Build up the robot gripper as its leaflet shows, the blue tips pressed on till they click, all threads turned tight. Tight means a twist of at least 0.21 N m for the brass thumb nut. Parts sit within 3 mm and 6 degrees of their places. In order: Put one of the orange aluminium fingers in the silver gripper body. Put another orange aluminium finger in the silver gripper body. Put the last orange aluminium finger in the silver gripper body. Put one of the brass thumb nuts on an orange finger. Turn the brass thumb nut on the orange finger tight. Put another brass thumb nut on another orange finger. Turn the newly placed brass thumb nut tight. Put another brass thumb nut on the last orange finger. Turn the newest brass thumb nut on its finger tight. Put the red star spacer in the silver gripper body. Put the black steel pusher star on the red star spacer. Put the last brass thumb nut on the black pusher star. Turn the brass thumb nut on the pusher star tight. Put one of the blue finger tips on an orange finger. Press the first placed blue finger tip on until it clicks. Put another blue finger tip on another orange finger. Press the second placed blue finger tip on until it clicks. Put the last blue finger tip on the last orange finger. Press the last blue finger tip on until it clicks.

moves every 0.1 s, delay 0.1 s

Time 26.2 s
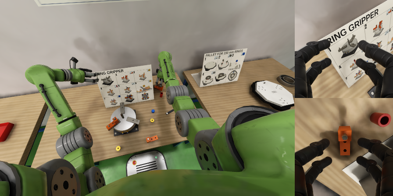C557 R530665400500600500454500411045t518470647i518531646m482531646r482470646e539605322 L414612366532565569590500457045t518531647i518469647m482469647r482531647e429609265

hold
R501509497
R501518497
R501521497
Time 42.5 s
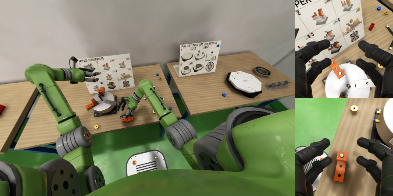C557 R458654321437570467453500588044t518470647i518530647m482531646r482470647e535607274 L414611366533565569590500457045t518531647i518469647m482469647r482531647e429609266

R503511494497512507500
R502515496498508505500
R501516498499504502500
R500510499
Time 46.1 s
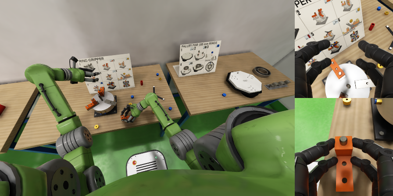C557 R459671319425561476470500595022t518481646i518519646m482519646r482481646e540616266 L414611366533565569590500457045t518531647i518469647m482469647r482531647e429609266

R501485499 L500485499
R501470499 L500473499
R500457499 L500470498
R498453501500501500500 L500475498
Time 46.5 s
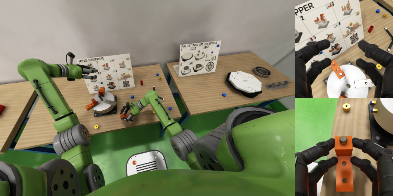C557 R459662319425561476470500595022t518481646i518519646m482519646r482481646e541614265 L413604366532565569590500457045t518531647i518469647m482469647r482531647e428606267

R490460508500506500500 L500485499
R480472517500511500500
R472482523500515500500
R469487525500518501500
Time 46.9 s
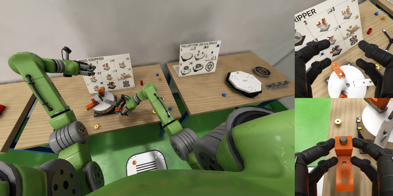C557 R453647324423562485481500598022t518481646i518519646m482519645r482481646e540611266 L413599366532565569590500457045t518531647i518469647m482469647r482531647e427602269

R469489525501519501500 L501499499
R469490525501519500500
R469489525501519500500
R470490525501518501500
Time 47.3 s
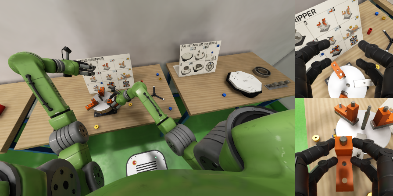C557 R441644334421562503504500600022t518481646i518519646m482519645r482481646e535611269 L413599366532565569590500457045t518531647i518469647m482469647r482531647e427602269

R473495523501516501500
R477500519501514500500
R487508511501509500500
R496514504
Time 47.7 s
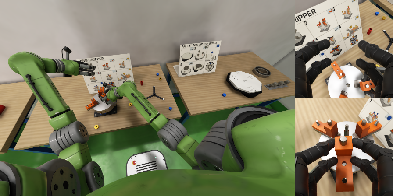C557 R427642346425562523529500596022t518481646i518519646m482519645r482481646e528609274 L413599366532565569591500457045t518531647i518469647m482469647r482531647e427602269

R501511500
R502502499
hold
R501499499500501500500
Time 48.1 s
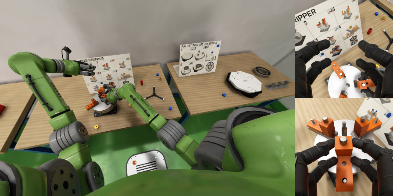C557 R427646346425561524530500595022t518481646i518519646m482519645r482481646e527611274 L413599366532565569590500457045t518531647i518469647m482469647r482531647e427602269

hold
hold
R502499499
hold
L503498499
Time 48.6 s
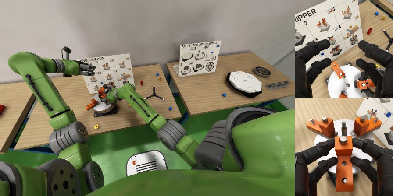C557 R427646346425562525531500595022t518481646i518519646m482519645r482481646e527611274 L413599366533565569590500457045t518531647i518469647m482469647r482531647e427602269

hold
L503499499
hold
hold
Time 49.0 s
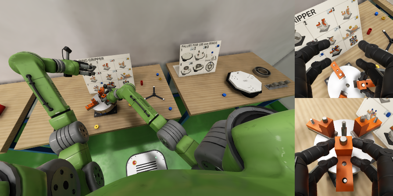C557 R427646346425562525531500595022t518481646i518519646m482519645r482481646e527611274 L414599366533565569590500457045t518531647i518469647m482469647r482531647e427602269

hold
R501500499
R502501500501501501500e500506500 Le500499501
R502503500e500508500 Le500498501
R502505499
R501507499
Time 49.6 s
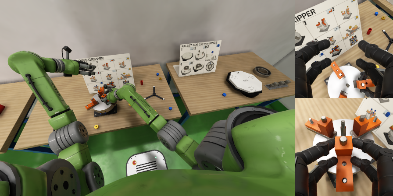C557 R427646346425561526532499595022t518481646i518519646m482519645r482481646e527612274 L414598366533565569590500457045t518531647i518469647m482469647r482531647e427601269

R501512499
R501514499
R502512499
R502507499
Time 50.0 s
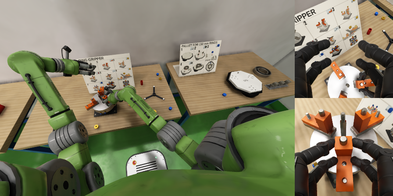C557 R427650346425561526532499595022t518481646i518519646m482519645r482481645e527614274 L414598366533565569590500457045t518531647i518469647m482469647r482531647e427601269

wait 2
Rt500514495i500479492m500479492r500521492
Rt500505499i500492498m500493498r500507498
R501499499t500499500i500501500m500501500r500499500
Rt500499500m500501500r500499500
Rt500498500i500501500m500501500r500499500
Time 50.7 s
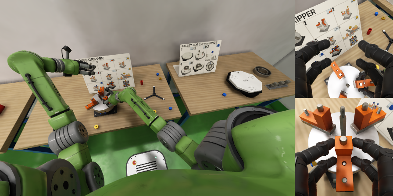C557 R427653346425561526532499595024t518480646i518520646m482520646r482480646e527614274 L414598366533565569590500457045t518531647i518469647m482469647r482531647e427601269

Ri500501500m500502500r500498500
Rt500494500i500506500m500505500r500494500
Rt500494500i500508500m500507500r500493500
Rt500495500i500506500
hold
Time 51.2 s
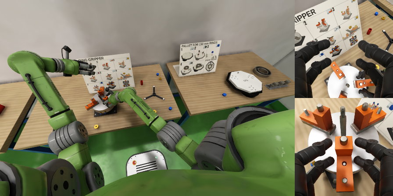C557 R427653346425561526532499595038t518473646i518527646m482527646r482473646e527614274 L414598366533565569590500457045t518531647i518469647m482469647r482531647e427601269

Rt500499500
Rt500499500
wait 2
R501484499e499489502 Le501497498
R503469500
R510466506500502500500
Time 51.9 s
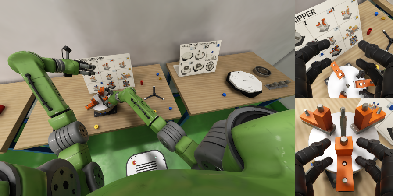C557 R427653346425561526532499595041t518471646i518529646m482529646r482472646e527613274 L414598366533565569590500457045t518531647i518469647m482469647r482531647e427601269

R519475513499504500500t500498500i500502500m500502500r500498500e504500503 Le500500501
R530487523499507500500e507505504 Le500498501
R539502530499509500500
R543508533500510500500
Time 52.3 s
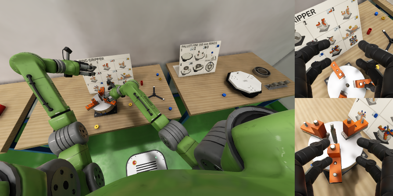C557 R433641351426561529536500593043t518470646i518530646m482530646r482471646e529612274 L414599366533564569590500457045t518531647i518469647m482469647r482531647e428601268

R544511533500510499500 L503500498
R544509533500510499500 L513506495500503500500
R543509533500511500500 L526514492500506500500
R543509533500511500500 L536522489500509500500
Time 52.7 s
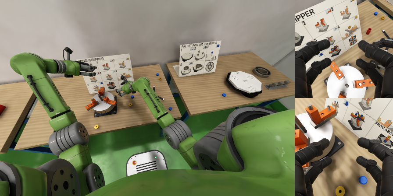C557 R453646367432562539550500586045t518469646i518531646m482531646r482470646e534613276 L416600366534565569590500456045t518531647i518469647m482469647r482531647e429602267

R543509533500510500500 L543526487500511500500
R543509533500510499500 L545527486499512500500
R543509533500511499500 L546527487499513500500
R543509533501511499500 L546528487499513500500
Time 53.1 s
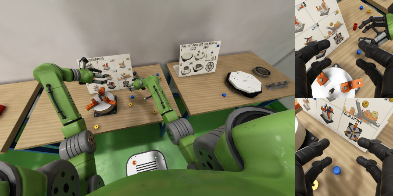C557 R471650383438562549563501578045t518469646i518531646m482531646r482470646e537614280 L433611361543565563582500443045t518531647i518469647m482469647r482531647e436609261

R542510533501511499500 L545528487500512500500
R542509533500511500500 L545527486500512500500
R542508533500511500500 L545527486499512500500
R543509533500511499500 L545528486499512500500
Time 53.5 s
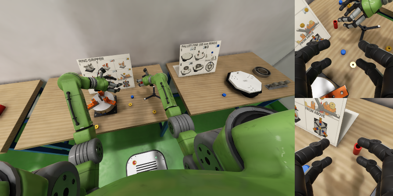C557 R490654398447562558574501567045t518469646i518531646m482531646r482470646e540615286 L452623355553565554571501430045t518531647i518469647m482469647r482531647e442615255

R543509533500511499500 L545528487500512500500
R542509534500511499500 L545528487500513500500
R542509533500510499500 L544527487499512500500
R542508533501510499500 L544527486499512500500
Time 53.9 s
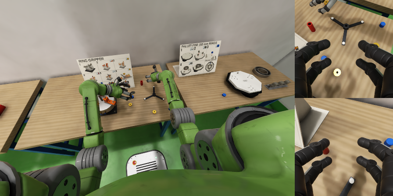C557 R506658411456563564583501556045t518469646i518531646m482531646r482470646e543613296 L470634351560566545559501420045t518531647i518469647m482469647r482531647e447619251

R541508533501511499500 L544527486500512500500
R538509530500510500500 L544527487500512500500
R533511526500509500500 L544527487500512499500
R521514516500506499500 L544527486500512499500
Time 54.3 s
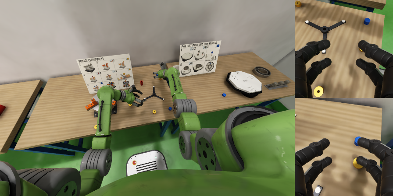C557 R526663428466563570590501543045t518469646i518531646m482531646r482470646e547610307 L492648344567567531542500409045t518531647i518469647m482469647r482531647e450623249

R508516506 L544528486500511500500
R501510500 L541527487500511500500
L534525489500510500500
L521523493500506500500
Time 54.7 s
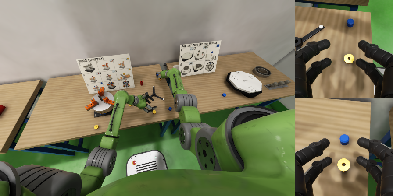C557 R532669432470563571593501538045t518469646i518531646m482531646r482470646e548610312 L511660338571567519526500403045t518531647i518469647m482469647r482531647e453626250

L509520496
L502511498
L499504499
hold
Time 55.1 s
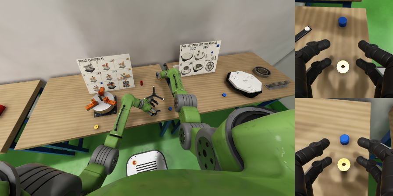C557 R532669432471563572593500538045t518469646i518531646m482531646r482470646e548610312 L517668337572568515520500402045t518531647i518469647m482469647r482531647e455628252

hold
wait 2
R499499498 L498499499
R498499498 L497499499
hold
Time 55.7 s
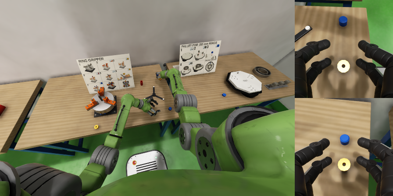C557 R532669432471563572593500538045t518469646i518531646m482531646r482470646e548610312 L517669337572567515521500402045t518531647i518469647m482469647r482531647e455628252

hold
hold
L500508498
L500517498
L500519498
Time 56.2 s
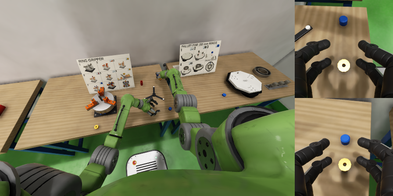C557 R531669432471563572593500538045t518469646i518531646m482531646r482470646e548610312 L516670337572567515521500402045t518531647i518469647m482469647r482531647e455628252

L499517499t500497500i500503500m500503500r500497500
L499515499t500492500i500508500m500508500r500492500
L499513499t500493500i500506500m500506500r500494500
L499507498t500491498i500513497m500513497r500487497
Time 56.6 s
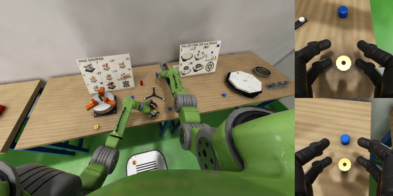C557 R531669432471563572593500538045t518469646i518531646m482531646r482470646e548610312 L516677337572567515521500402042t518529647i518471647m482471647r482529647e455630252

L500501499t500498500i500502500m500502500r500498500
Lt500496500i500504500m500504500r500496500
Lt500493498i500510497m500512497r500488497
Lt500481492i500528487m500529487r500471487
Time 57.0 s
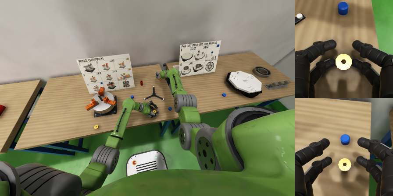C557 R531669432471563572593500538045t518469646i518531646m482531646r482470646e548610312 L516680337572567515521500402026t518521646i518479646m482478646r482522646e455631252

Lt500475487i500536479m500539478r500461478
Lt500485492i500521488m500534482r500467482
Lt500511505i500484508m500501501r500499501
Li500483508
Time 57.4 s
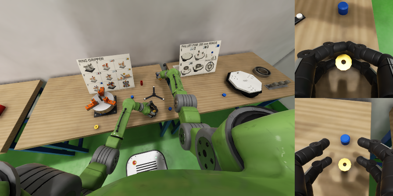C557 R531669432471563572593500538045t518469646i518531646m482531646r482470646e548610312 L517680337572567515521500402000t518508641i518498638m482481645r482519645e455631252

L499498499i500484507m500502501r500499501
L499490499r500497500
L500481499m500504500r500496500
L500479499m500505499
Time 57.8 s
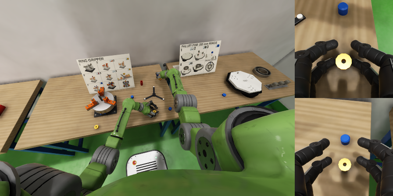C557 R531669432471563572593500538045t518469646i518531646m482531646r482470646e548610312 L516678337572567515521500402021t518519646i518482646m482479647r482521647e455630252

L499482498500501500500i500501500r500495499
L499489499
L500496499m500506498r500494498
hold
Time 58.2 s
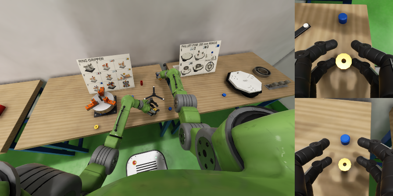C557 R531669432471563572593500538045t518469646i518531646m482531646r482470646e548610312 L516671337572567515520500402021t518519646i518482647m482479648r482521648e454629252

L499499499m500507498r500493498
L497498501500499500500i500499500
L489495508500495500500
L479491518501491500500m500508497r500492497
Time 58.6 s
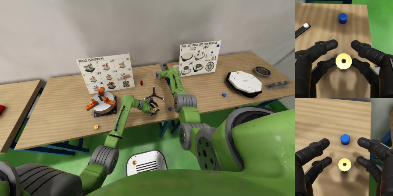C557 R531669432471563572593500538045t518469646i518531646m482531646r482470646e548610312 L516671337572567515521500402021t518519646i518482647m482479648r482521648e454629252

L469487526501487500500
L463485531500485500500
L459484531500484500500m500508497r500491497
L458484529500483500500m500509497
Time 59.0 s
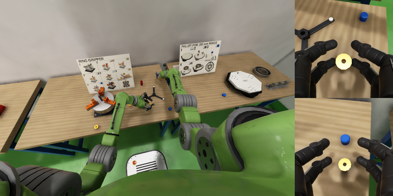C557 R531669432471563572593500538045t518469646i518531646m482531646r482470646e548610312 L506667346569567526535500406022t518519646i518481647m482480647r482521647e452627254

L456484526500483500500
L454484524501483501500r500490497
L453484521501483501500m500510497
L452484518500483500500
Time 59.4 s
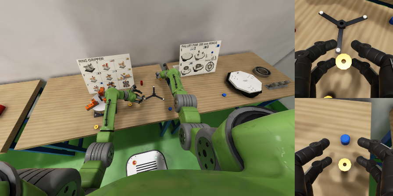C557 R532669432471563572593500538045t518469646i518531646m482531646r482470646e548610312 L485660360560567543559500419022t518519646i518481647m482480647r482520647e449625256

L450484515500483500500r500490496
L449484513501483501500m500511496r500489496
L450484511501484501500
L450485510500484500500
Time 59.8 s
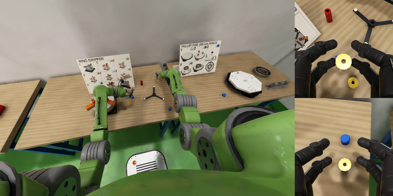C557 R532669432471563572593500538045t518469646i518531646m482531646r482470646e548610312 L463653368547567557577500436022t518519646i518481647m482480647r482520647e446623257

L449486509500484500500m500512496r500489496
L449485509500484501500r500488496
L449485508500485501500
L449486507500485500500m500513496
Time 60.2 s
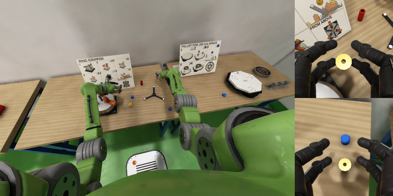C557 R532669432471563572593500538045t518469646i518531646m482531646r482470646e548610312 L441647373533567566590500456022t518519646i518481647m482480647r482520647e442621259

L448487507500485500500
L449487507501486501500r500487496
L454491505500488501500m500514496
L462497504500490500500
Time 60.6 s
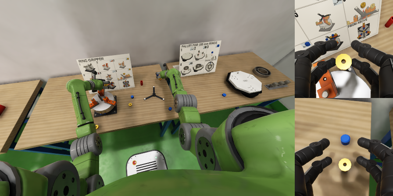C557 R532669432471563572593500538045t518469646i518531646m482531646r482470646e548610312 L420642376520567571596500473022t518519646i518481647m482480647r482520647e437618262

L477507502500493500500r500486496
L491514500
L499510499m500515495
hold
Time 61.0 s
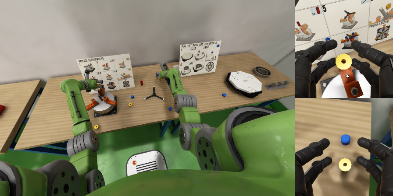C557 R532669432471563572593500538045t518469646i518531646m482531646r482470646e548610312 L407643378511567573599499485022t518519646i518481647m482480647r482520647e434618264

Lr500485495
Le500509502
hold
Lm500516494r500484495
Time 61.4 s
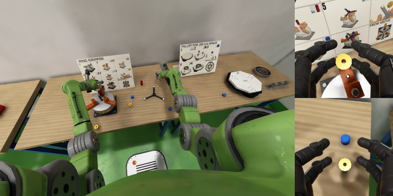C557 R532669432471563572593500538045t518469646i518531646m482531646r482470646e548610312 L406645378511567573599500486022t518519646i518481647m482480647r482520647e434619264

hold
L501500498
L501501499
L501503499m500516494r500483494
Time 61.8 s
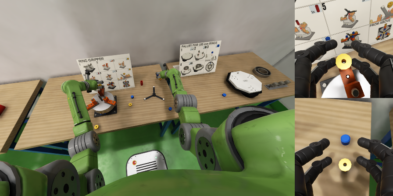C557 R532669432471563572593500538045t518469646i518531646m482531646r482470646e548610312 L407645378511567573599500486022t518519646i518481647m482480647r482520647e434619264

L500506499m500517494
L500509499
L500511499501500501500
L500509499r500482494
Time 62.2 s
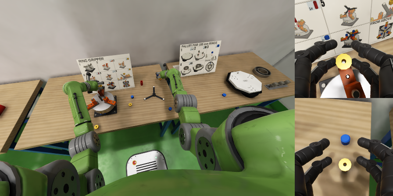C557 R532669432471563572593500538045t518469646i518531646m482531646r482470646e548610312 L407647378511567573599500486022t518519646i518481647m482480647r482520647e434620264

L500504498r500482493
L500501498m500517494
hold
Lm500518493r500481493
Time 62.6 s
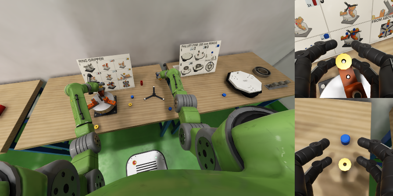C557 R532669432471563572593500538045t518469646i518531646m482531646r482470646e548610312 L407650378510567574599501486022t518519646i518481647m482480647r482520647e434621263

Lt500505500i500495500m500512494r500488494
Lt500511500i500489500m500505495r500494495
Lm500503496r500496495
Lm500502497r500498497
Lm500500499r500499499
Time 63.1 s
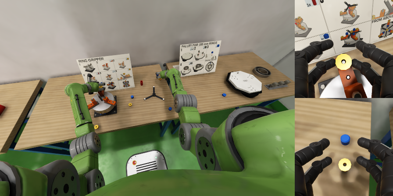C557 R532669432471563572593500538045t518469646i518531646m482531646r482470646e548610312 L407650378510567574599501486036t518526646i518475647m482479645r482520645e434621263

Lm500499500r500501500
Lm500497500r500502500
Lm500496501r500504501
Lm500494502r500505501
